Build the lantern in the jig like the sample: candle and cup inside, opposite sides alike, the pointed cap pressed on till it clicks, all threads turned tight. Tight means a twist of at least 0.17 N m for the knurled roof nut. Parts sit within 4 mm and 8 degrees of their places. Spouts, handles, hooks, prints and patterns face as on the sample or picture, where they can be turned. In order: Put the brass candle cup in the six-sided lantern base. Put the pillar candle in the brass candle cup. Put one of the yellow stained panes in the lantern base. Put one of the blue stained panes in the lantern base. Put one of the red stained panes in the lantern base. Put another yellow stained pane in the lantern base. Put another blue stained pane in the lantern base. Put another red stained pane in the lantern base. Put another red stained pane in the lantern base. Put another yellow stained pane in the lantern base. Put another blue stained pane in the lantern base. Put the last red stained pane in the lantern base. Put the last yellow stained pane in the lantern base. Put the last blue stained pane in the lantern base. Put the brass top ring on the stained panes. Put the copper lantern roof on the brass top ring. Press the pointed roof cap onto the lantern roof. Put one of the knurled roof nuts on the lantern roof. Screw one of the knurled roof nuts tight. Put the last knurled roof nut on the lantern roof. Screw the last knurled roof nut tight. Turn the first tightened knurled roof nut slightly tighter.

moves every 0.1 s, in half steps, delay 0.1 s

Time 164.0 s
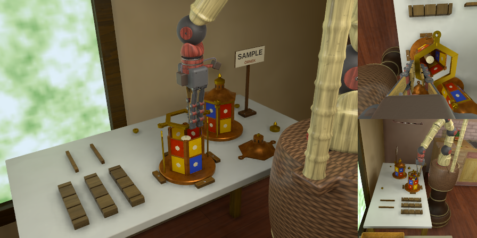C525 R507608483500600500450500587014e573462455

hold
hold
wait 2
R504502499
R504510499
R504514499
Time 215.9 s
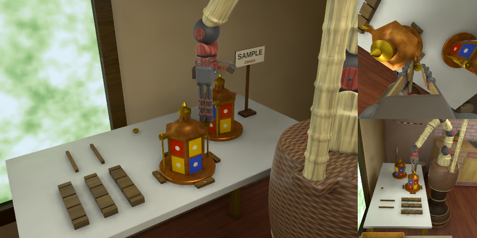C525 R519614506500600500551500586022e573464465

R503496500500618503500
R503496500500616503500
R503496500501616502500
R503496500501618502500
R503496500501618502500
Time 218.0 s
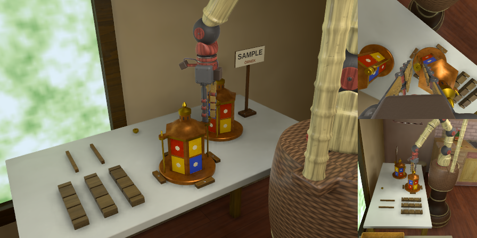C525 R519613506500600500463500407032e573464465

hold
R504496499500456500500
R504496499500410500500
R504496499500384500500
R502498499500382500500
R502498499500382500500
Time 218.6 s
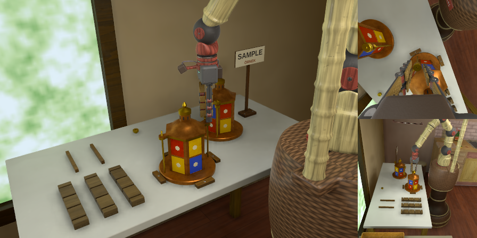C525 R519613506500600500532500405032e573464465

R503498500500384500500
R504496499500384500500
R504496499500384500500
R503496500500382500500
R503496500500382500500
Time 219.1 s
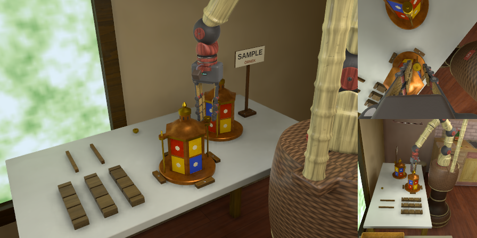C525 R519613506500600500598500478032e573464465

R503496500500384500500
R503498500500384500500
R503498500500384500500
R503498500500382500500
R502496499502382499500
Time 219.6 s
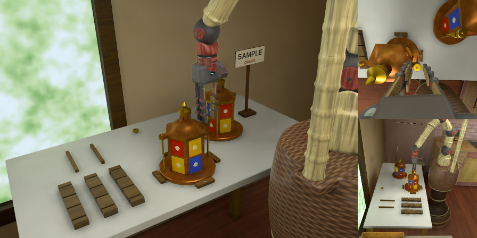C525 R519613506500600500569500572032e573464465

R502496499502384499500
R502496499500384500500
R503498500500382500500
R503498500500382500500
R502498499500384500500
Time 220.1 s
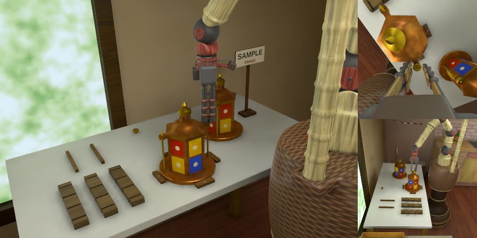C525 R519614506500600500474500597032e573464465

R502496499500384500500
R502496499500384500500
R503496498502382499500
R503496498502382499500
R503498498500382500500
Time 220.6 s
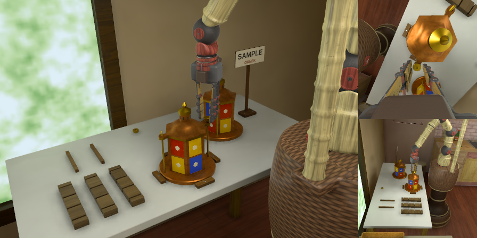C525 R519613506500600500404500528032e573463465

R502498499500384500484
R503498500500384500500
R504496499500390500500
R504496499500428500500
hold
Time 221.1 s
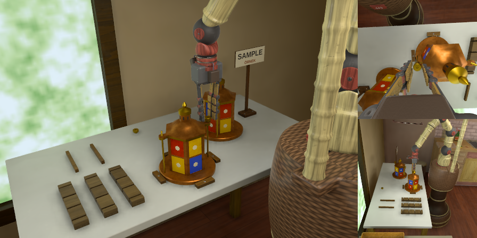C525 R519613506500600500419500441023e573463465

R502496499500496500500
hold
R502496499500500500493
hold
hold
R503496500500546500500
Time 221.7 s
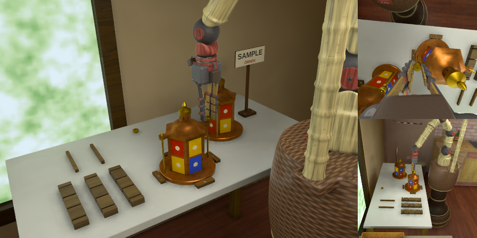C525 R519613506500600500421500439022e573464465

R503496500501592502500
R503496500501616502500
R503496500501616502500
R503496500498616501500
R503496500498618501500
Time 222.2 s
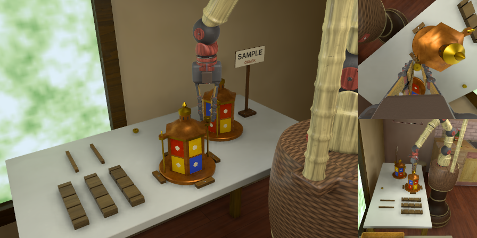C525 R519614506500600500403500526022e573464465

R503496500500618503500
R503496500501618502500
R503496500501616502500
R503496500500616500500
R503496500500616503500
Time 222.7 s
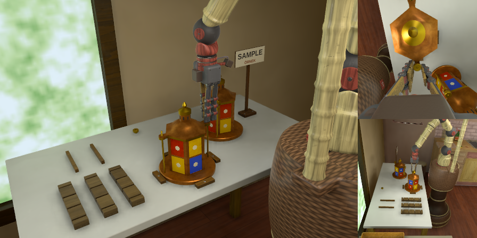C525 R519614506500600500472500596022e573464465

R503496500500618503500
R503496500501618502500
R502496499500618500500
R502496499500616500500
R503496500500616503500
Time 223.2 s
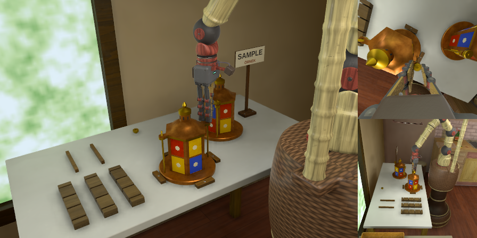C525 R519614506500600500568500573022e573464465

R503496500500618503500
R503496500501618502500
R502496499500618500500
R502496499501616502500
R503496500501616502500
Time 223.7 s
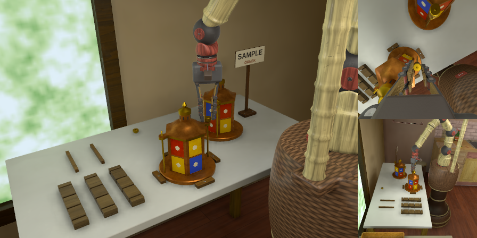C525 R519614506500600500598500480022e573464465

R503496500501616502500
R503496500500618503500
R503496500500618503500
R503496500501618502500
R503496500500618500510
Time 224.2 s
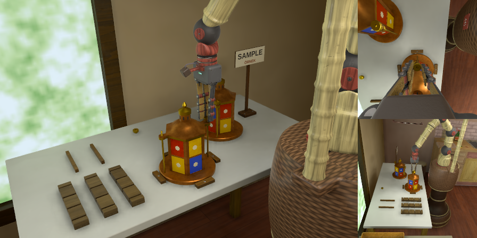C525 R519614505500600500524500403022e573464465

R503494500500618500500
R503494500501610502500
R503496498501570502500
R505498496500528500500
hold
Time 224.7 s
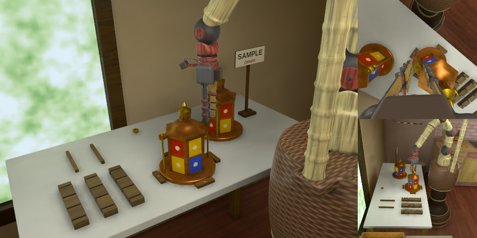C525 R519613505500600500462500407032e573464465

hold
R502498499500500500500
hold
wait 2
R503496500500454500500
R504496499500408500500
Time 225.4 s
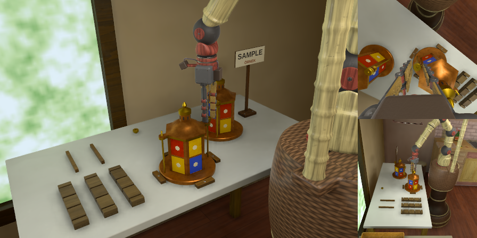C525 R519613505500600500464500407032e573464465

R504496499500384500500
R504498499500384500500
R503496500500384500500
R503496500500384500500
R502496499500382500500
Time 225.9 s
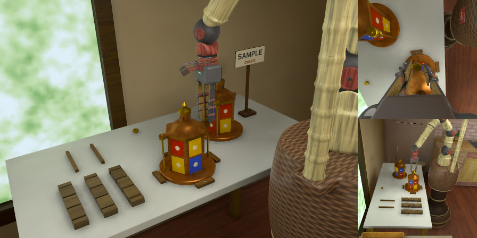C525 R519613506500600500559500419032e573464465

R503498498500382500500
R503498500500382500500
R503498500502384499500
R503496500502384499500
R504496499500382500500
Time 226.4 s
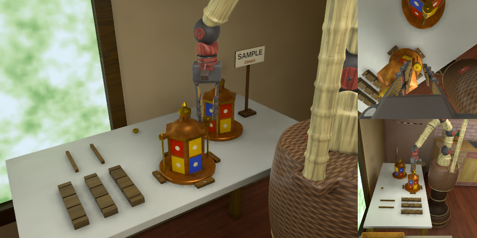C525 R519614506500600500600500508032e573464465

R503496500500382500500
R503498500500384500500
R502498499500384500500
R502496499500382500500
R503496500500382500500
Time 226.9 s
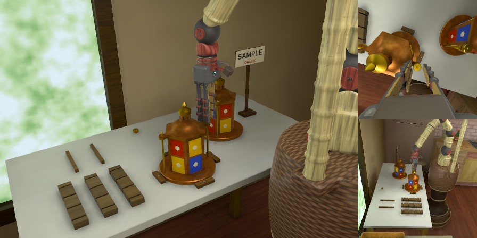C525 R519614506500600500544500590032e573464465

R503496500502384499500
R502498499502384499500
R502496499500382500500
R502496499500382500500
R503496500500384500500
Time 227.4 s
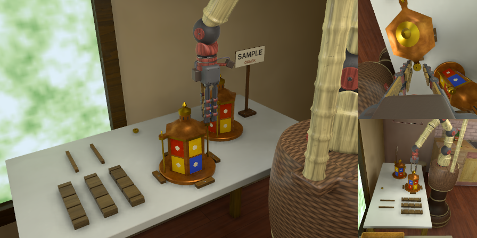C525 R519613506500600500446500584032e573463465

R503498498502384499500
R502498499500382500500
R502498499500382500500
R503496500500384500484
R503496498500384500500
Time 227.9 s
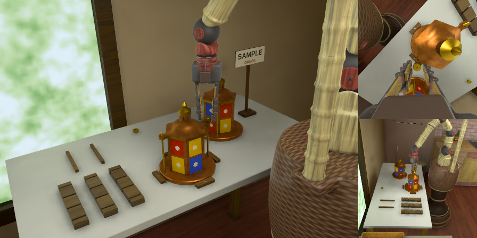C525 R519613506500600500400500497032e573464465

R503496498500390500500
R503498498500428500500
R504498499500470500500
hold
hold
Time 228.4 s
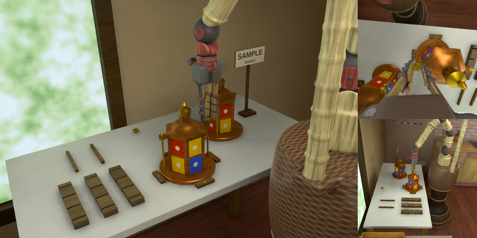C525 R519613506500600500421500439023e573464465

hold
hold
R502498499500546500500
R502498499500592500500
R502498499501616502500
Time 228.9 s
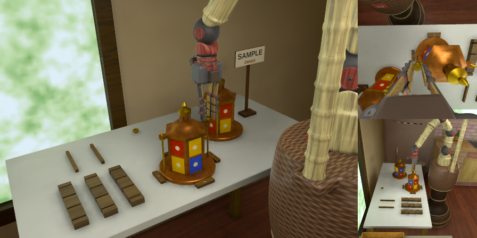C525 R519613506500600500403500475022e573464465

R502498499501618502500
R502498499501618502500
R502498499498616501500
R503496500498616501500
R503496500500618503500
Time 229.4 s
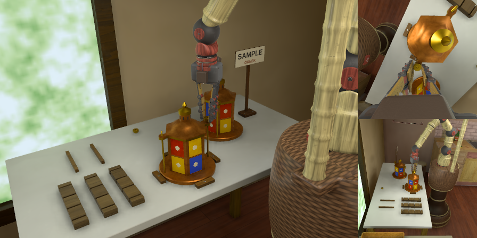C525 R519613506500600500422500562022e573464465

R503496500501618502500
R503496500501618502500
R503496500500616503500
R503496500500616503500
R503496500501618502500
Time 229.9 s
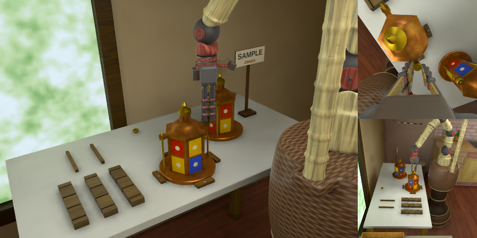C525 R519613506500600500513500599022e573464465

R503496500500618500500
R503496500500618500500
R503496500500618500500
R503496500501618502500
R504496499501616502500
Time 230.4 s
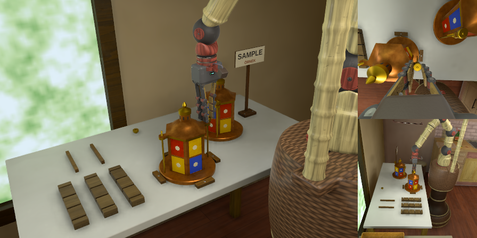C525 R519613506500600500595500530022e573464465

R504496499501616502500
R504496499500616503500
R504496499500618503500
R504496499501618502500
R504496499500618500500
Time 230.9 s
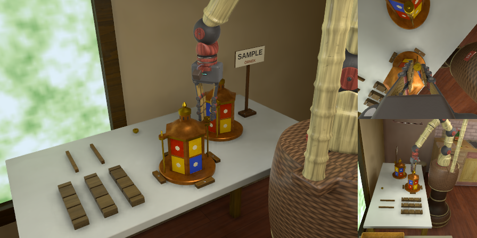C525 R519614506500600500581500442022e573464465

R503496498500616500500
R503496498500618500500
R503496498500618500510
R503496498501618502500
R503496498501610502500
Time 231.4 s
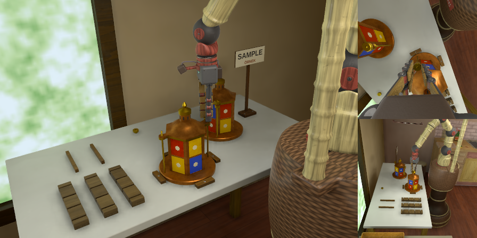C525 R519614506500600500492500400022e573464465

R502496499500572500500
hold
R502496499
hold
hold
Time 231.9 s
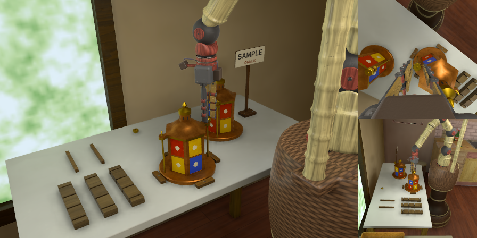C525 R519613505500600500461500408032e573464465

hold
R503496500500460500500
R504496499500418500500
R504496499500396500500
R504498499500394500500
R503498500500394500500
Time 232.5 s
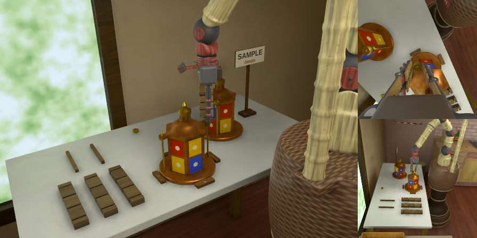C525 R519613506500600500533500406032e573464465

R503498500500394500500
R503496500500396500500
R504496499500396500500
R503496498500394500500
R502496499500394500500
